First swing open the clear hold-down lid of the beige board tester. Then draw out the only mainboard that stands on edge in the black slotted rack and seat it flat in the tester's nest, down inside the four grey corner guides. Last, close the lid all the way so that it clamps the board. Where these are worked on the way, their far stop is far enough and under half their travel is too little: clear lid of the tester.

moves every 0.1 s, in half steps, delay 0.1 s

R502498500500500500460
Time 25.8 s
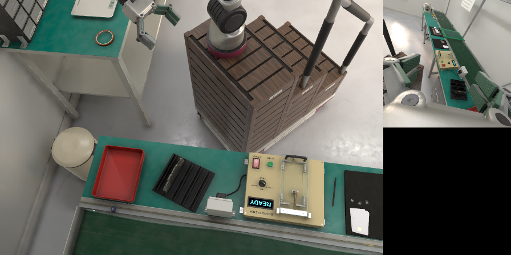C566 R472704424570548447444492418112

R511504496500500502460
R524512488500498502460
R547524475501496504500
R565540462501496508500
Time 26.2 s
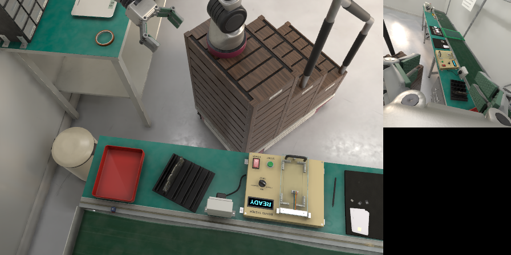C566 R475706422570548448445491417111

R578548454500496512460
R583550453502494512460
R583550453502494512468
R583552453502494512500
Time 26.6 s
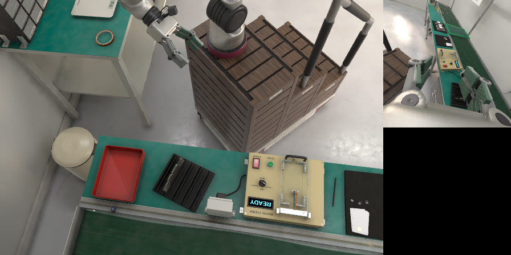C566 R492717412569554452450488414072

R583552453502494514500
R583552453500494514500
R583552453500494514500
R581552452502492514500
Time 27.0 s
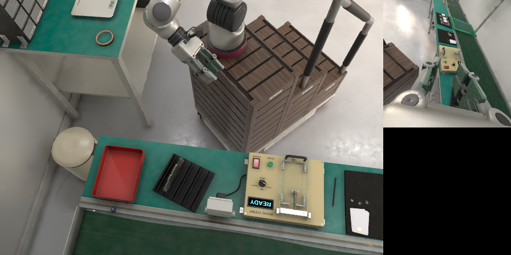C566 R509729402566561456456484412039

R581550452501492516500
R583550453501494516500
R582552455500494514500
R583552453500492514500
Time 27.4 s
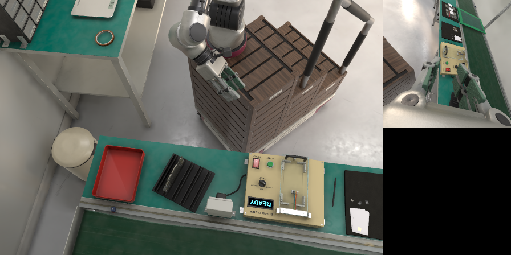C566 R527741391561569461463481409039

R583550453500492514500
R583550451500494514500
R581552452500494514500
R583552453502492514500
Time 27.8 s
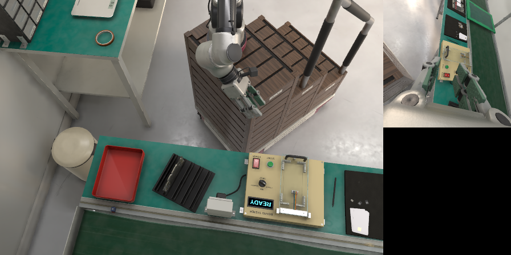C566 R544753381556576465471478407039

R583554453500492512500
R581556452500494512500
R578556454500494512500
R578558456500494510500
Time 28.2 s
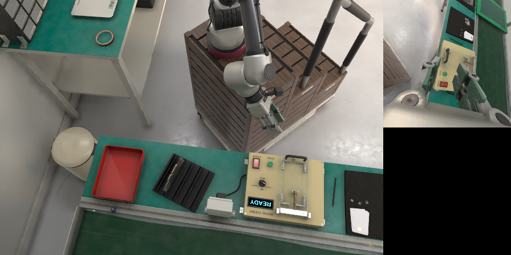C566 R561766371550581470479477405039

R572562457500494510500
R565566460498496510500
R554556468499496508500
R533538481
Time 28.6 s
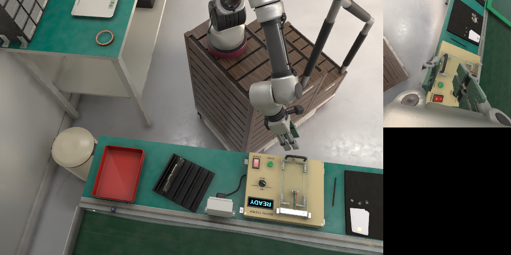C566 R576780362544585473485477404039

R515520492
R507506497
hold
R500496502
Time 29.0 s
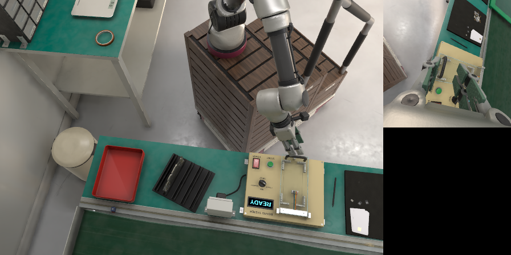C566 R579784360544586473486476404039

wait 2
R501496504500500502500
R501494504
hold
R499496504
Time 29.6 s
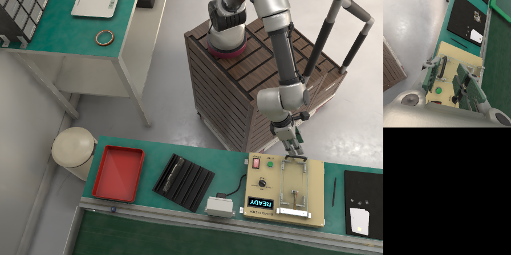C566 R580784360543586473486476404039

hold
hold
R502514500
R505534497
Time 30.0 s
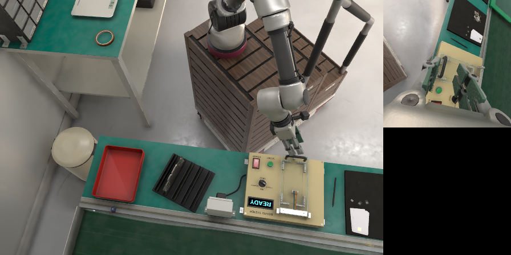C566 R579784360543586472486476404039

R509548493
R513552492
R515546492
R515532494500498500500
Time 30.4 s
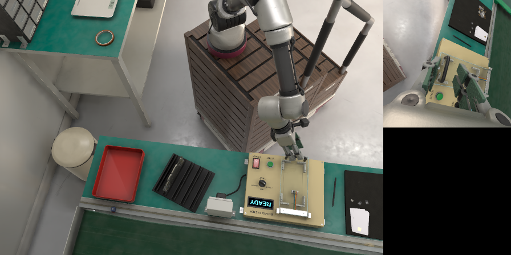C566 R582795358543586473486477404039

R511520496
R506512499500500500500
R504504501
hold
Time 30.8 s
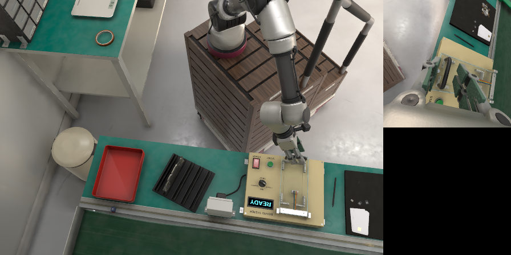C566 R584800357543586473487477404039

hold
hold
R500496502500500500469
hold
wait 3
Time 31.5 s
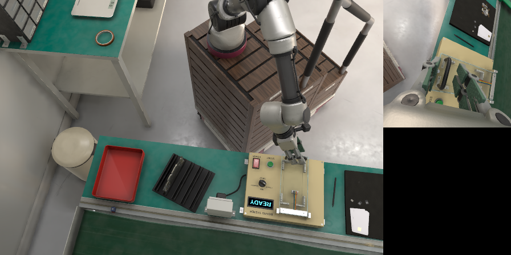C566 R584800357543586473487477404039

hold
hold
R502496502500500500497
hold
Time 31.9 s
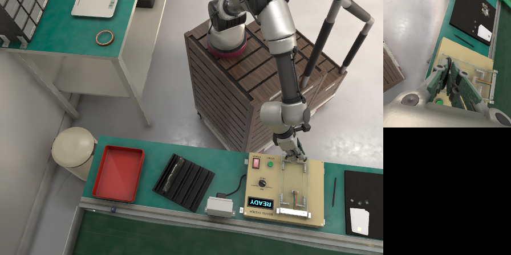C566 R584800357543586473487477404009

hold
R500488500
R500474498
R500450490
R497424479
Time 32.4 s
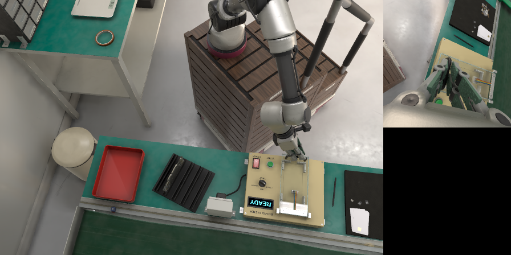C566 R584798356543586474487478403009

R495410467500500498500
R495410459
R494414448
R493420442498500498500
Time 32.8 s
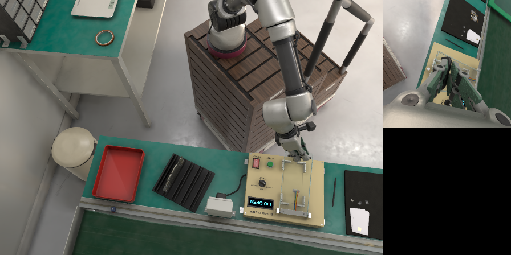C566 R583781349543587476487479403009

R491426434
R490434427498498498500
R490442423
R489450419498498500500
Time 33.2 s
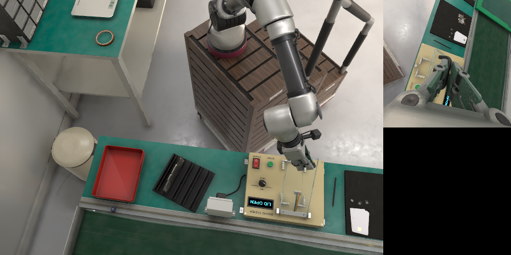C566 R581766335543587477486481403009

R488460413498500498505
R486468409500498498507
R486478411498498498505
R488488411
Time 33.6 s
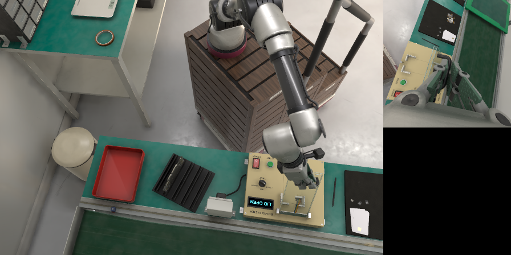C566 R578758316544587478486482403009

R489496419498498498500
R491502434
R493502454
R496502475498498500500
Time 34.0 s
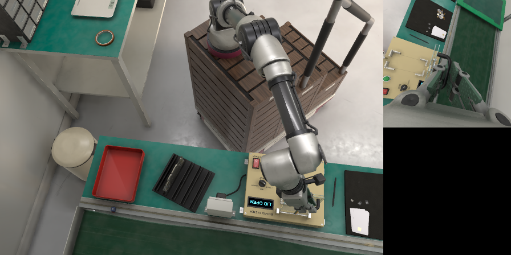C566 R575757299544587479486483402009

R500500490
R500498498
hold
hold
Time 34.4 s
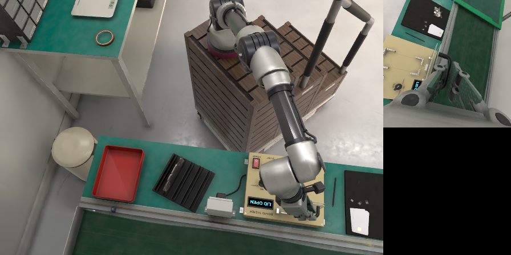C566 R575758295544587478486483402009

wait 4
R502496500500498500514
R500496498
R502496498
R500492502
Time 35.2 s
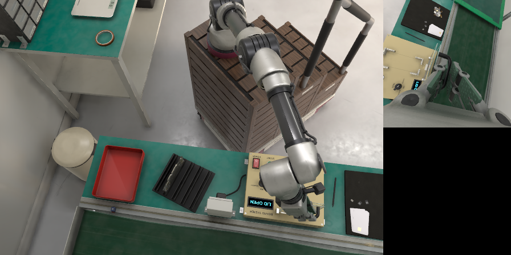C566 R575758294544587479486483402010

R493480507
R482464511
R466444521498498502500
R447434530497496504500
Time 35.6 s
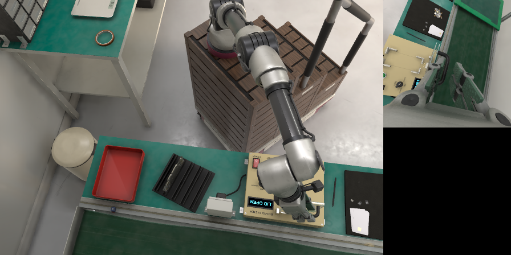C566 R572753295544587479487483402024

R427452539496490510500
R414484545498482514500
R407508546497478518500
R407522546495476519500
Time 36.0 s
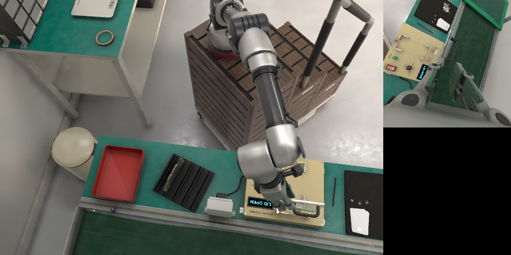C566 R556746303540590480497480402024

R409528546494476521500
R407530548494476523500
R409530546494474523500
R407530546494472523500
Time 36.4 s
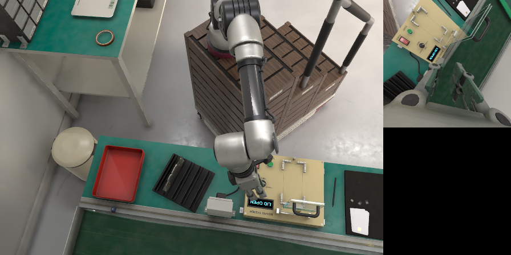C566 R536752313529594482519476405024

R409530546494472525500
R409530546494472525500
R410530544494472525500
R410530544494472525500
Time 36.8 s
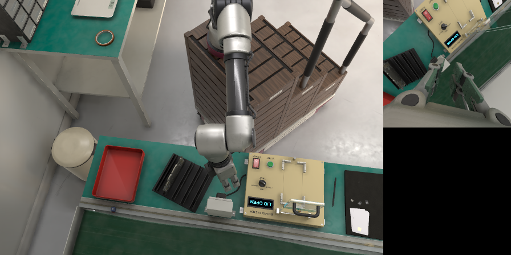C566 R516759322517597482542476412024

R410530544494472525500
R410532544492474525500
R410536544492474525500
R412538542494472525500
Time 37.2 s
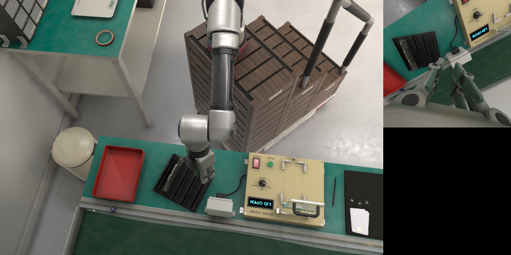C566 R497767331505598479563481424024

R414544541494474525500
R417550539494476525500
R421556538494476523500
R427564535494476521500
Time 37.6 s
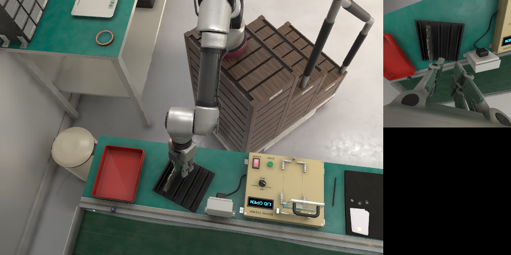C566 R478777339493596474579490439024

R440574531495478519500
R456576523495482517500
R476560512496488513500
R491540505497492508500
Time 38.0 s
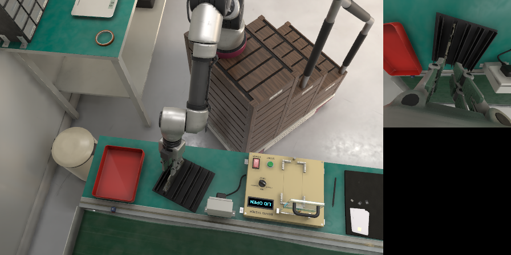C566 R466793345485594470588498452024

R498518502497496504500
R500506502
hold
hold
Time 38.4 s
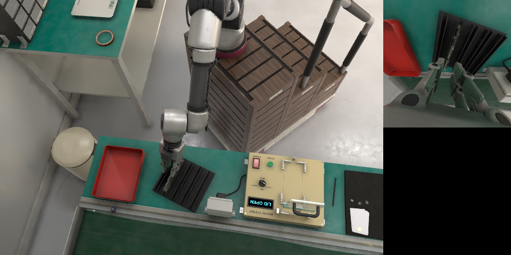C566 R466797345484593468589499455024

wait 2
R500510502
R498524502
R496534501
R496536501
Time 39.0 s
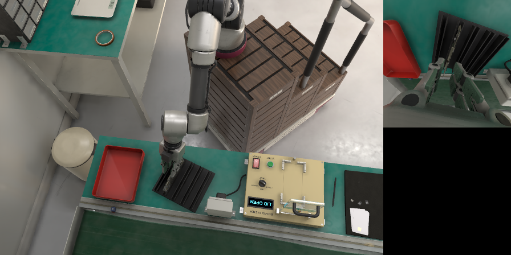C566 R465800345484593468589500454024

R500534502
R502526500
R502518500
R502512502
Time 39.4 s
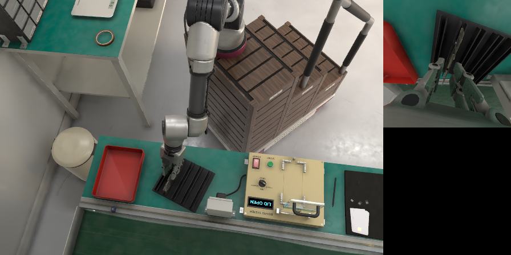C566 R465808344484593468589500454024

hold
hold
hold
R502496502500500500476
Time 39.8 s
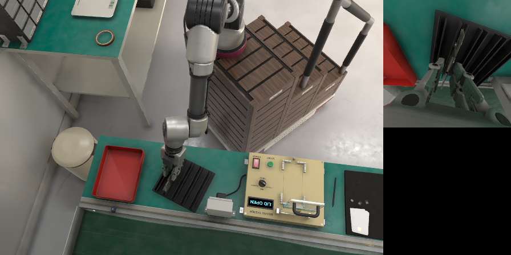C566 R465810344484593468589500454024

hold
hold
hold
R500498502
hold
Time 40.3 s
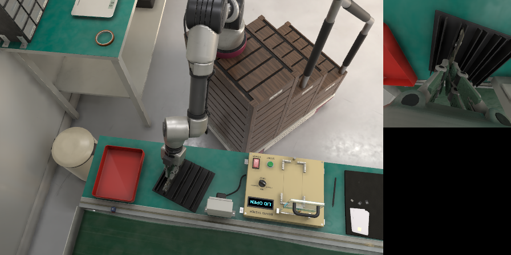C566 R465810344484593468589500454005

R500492502
R502484502
R502464502
R502440502
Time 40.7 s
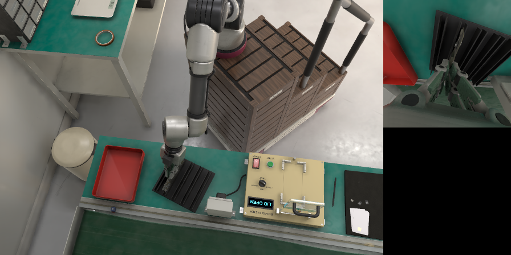C566 R465808345484593468589500454005

R506416501
R516402501499496496500
R536402500497494491500
R563416500498494489500
